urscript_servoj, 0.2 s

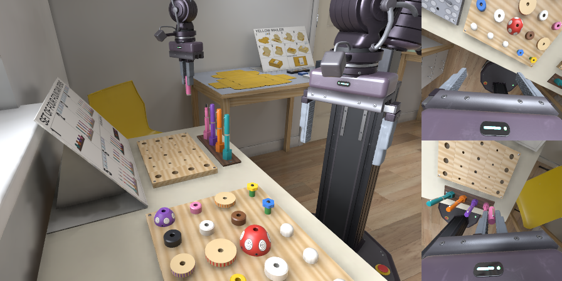R joints 41 92 -75 117 -58 -14 109, 297 -406 936, 0 -1 -100, 4 -100 1, 14. L joints -4 -6 -4 106 -26 -104 29, 419 143 928, 0 0 -100, 0 -100 0, 110. Torso joints 874. Camera 856 304 1133, -61 -67 -42, -73 69 -3
servoj([0.7114, 1.5990, -1.3110, 2.0477, -1.0126, -0.2516, 1.9078]) # right
rq_move(222) # right
servoj([-0.0620, -0.1061, -0.0654, 1.8490, -0.4619, -1.8186, 0.5091]) # left
rq_move(0) # left
set_torso([0.874])

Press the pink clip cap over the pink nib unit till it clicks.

servoj([0.6604, 1.6578, -1.3517, 2.1679, -0.9372, -0.3080, 1.9437]) # right
rq_move(254) # right
servoj([-0.0595, -0.1054, -0.0670, 1.8461, -0.4615, -1.8187, 0.5103]) # left
